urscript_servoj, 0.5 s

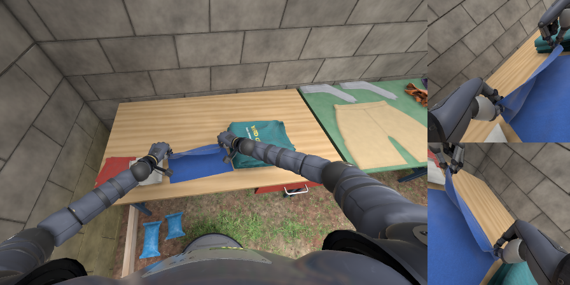R joints 41 29 -76 72 13 -17 42, 599 -88 881, 27 12 -96, 78 56 29, 0, tips 11 40 124, 17 50 125, 6 45 63, -10 43 56, -22 42 51. L joints 19 39 -54 88 -11 -24 61, 559 177 899, 36 -11 -93, -88 29 -37, 0, tips 15 -42 124, 24 -47 124, 6 -48 125, -10 -43 56, -22 -42 51. Torso joints 896. Base. Head -5 55. Camera 122 -6 1596, 57 -5 -82, -9 -100 0
servoj([0.7076, 0.5122, -1.3282, 1.2565, 0.2239, -0.2938, 0.7281]) # right
rq_move(255) # right
set_thumb([0.011, 0.040, 0.124]) # right
set_index([0.017, 0.050, 0.125]) # right
set_middle([0.006, 0.045, 0.063]) # right
set_ring([-0.010, 0.043, 0.056]) # right
set_little([-0.022, 0.042, 0.051]) # right
servoj([0.3398, 0.6786, -0.9382, 1.5441, -0.1978, -0.4206, 1.0583]) # left
rq_move(255) # left
set_thumb([0.015, -0.042, 0.124]) # left
set_index([0.024, -0.047, 0.124]) # left
set_middle([0.006, -0.048, 0.125]) # left
set_ring([-0.010, -0.043, 0.056]) # left
set_little([-0.022, -0.042, 0.051]) # left
set_torso([0.896])
set_base([0.000, 0.000, 0.0000])
set_head([-0.0875, 0.9604])

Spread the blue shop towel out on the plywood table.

servoj([0.6229, 0.5158, -1.2879, 1.2513, 0.1458, -0.2462, 0.7135]) # right
set_thumb([0.019, 0.074, 0.108]) # right
set_index([0.024, 0.018, 0.107]) # right
set_middle([0.006, 0.044, 0.063]) # right
set_little([-0.021, 0.041, 0.051]) # right
servoj([0.2103, 0.6344, -0.8547, 1.5272, -0.3334, -0.3757, 1.0883]) # left
set_thumb([0.019, -0.073, 0.108]) # left
set_index([0.018, -0.033, 0.118]) # left
set_middle([0.004, -0.032, 0.116]) # left
set_little([-0.021, -0.041, 0.051]) # left
set_base([0.000, 0.000, -0.0001])
set_head([-0.0852, 0.9599])
